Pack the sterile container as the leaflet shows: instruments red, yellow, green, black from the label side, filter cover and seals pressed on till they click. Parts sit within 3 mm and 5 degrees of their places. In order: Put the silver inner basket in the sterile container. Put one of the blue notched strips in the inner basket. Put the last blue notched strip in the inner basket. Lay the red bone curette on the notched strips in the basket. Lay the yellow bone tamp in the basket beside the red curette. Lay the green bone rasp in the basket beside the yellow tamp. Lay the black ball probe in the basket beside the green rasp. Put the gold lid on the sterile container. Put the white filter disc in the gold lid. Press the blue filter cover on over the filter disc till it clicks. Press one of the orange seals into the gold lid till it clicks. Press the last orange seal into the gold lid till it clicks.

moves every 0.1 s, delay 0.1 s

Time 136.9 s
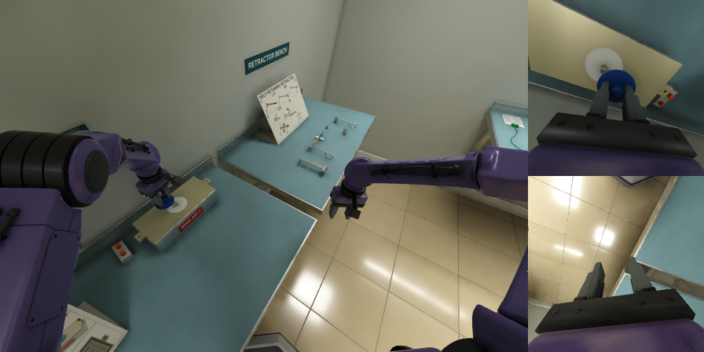C546 R568649346500600500400500504044e607546290 L409647362491600503459499409027e436543295

L514516515500513500500
hold
hold
hold
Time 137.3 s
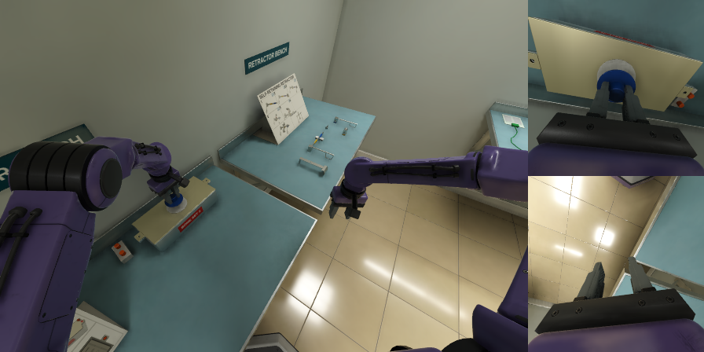C546 R568649346500600500400500504044e607546289 L414652366491600504447499415027e436549297

hold
L500505499
L499510499500499499500
L499513499
L499512500
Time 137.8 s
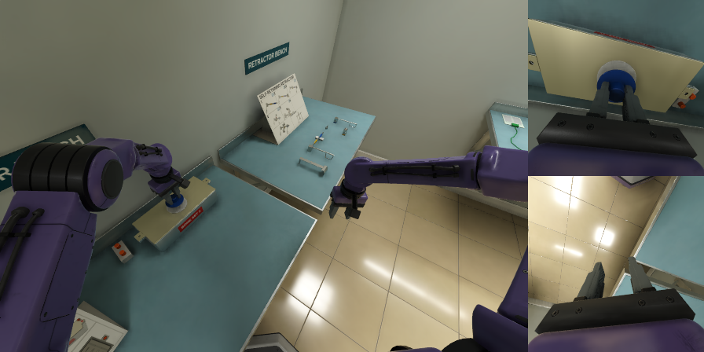C546 R568649346500600500400500504044e607546290 L414653366492600504447499415027e436550298

L500508500500500499500
hold
hold
hold
